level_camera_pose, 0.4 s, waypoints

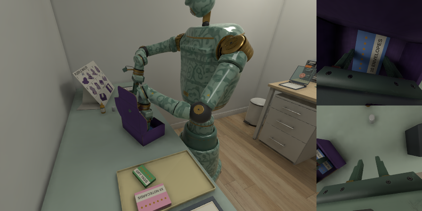R -162 377 922, -25 96 -8, -33 0 94, 35. L -96 493 672, -13 99 -11, -64 1 77, 80. Base. Camera 1314, 0 46 89, 100 1 0
R459594480475596492467500594035 L476623418487599489436501577080 B500500500

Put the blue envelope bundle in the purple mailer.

L476624418488599489436501577099
